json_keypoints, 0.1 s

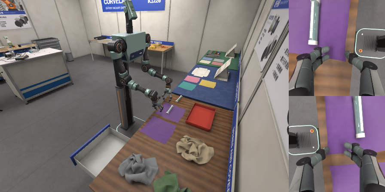R 442 -94 856, 10 35 -93, 99 -3 10, 36, tips 0 -27 145, 12 26 147, -12 26 147. L 442 106 851, 11 -35 -93, -99 -4 -10, 38, tips 0 28 146, 12 -27 147, -12 -27 147. Base. Camera 903 -1057 1716, -46 70 -55, 84 54 -2
{"right": {"points": [429.5, -136.6, 967.6, 414.0, -93.3, 853.2, 469.8, -95.2, 858.7], "thumb": [0.0, -27.2, 145.5], "index": [11.5, 26.0, 146.6], "middle": [-11.5, 26.0, 146.6]}, "left": {"points": [428.9, 148.0, 962.6, 413.2, 104.4, 848.3, 470.4, 106.6, 854.1], "thumb": [0.0, 28.0, 145.8], "index": [11.5, -26.8, 146.8], "middle": [-11.5, -26.6, 146.5]}, "base": [0.0, 0.0, 0.000]}

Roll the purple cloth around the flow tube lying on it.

{"right": {"points": [429.4, -134.5, 951.2, 413.6, -91.3, 836.8, 470.0, -93.2, 842.3], "thumb": [0.0, -27.5, 145.5], "index": [11.5, 26.4, 146.7], "middle": [-11.5, 26.4, 146.7]}, "left": {"points": [428.7, 148.8, 949.4, 412.8, 105.1, 835.1, 470.1, 107.3, 840.8], "thumb": [0.0, 27.8, 145.8], "index": [11.5, -27.2, 146.7], "middle": [-11.5, -26.9, 146.5]}, "base": [-0.1, -0.1, 0.000]}
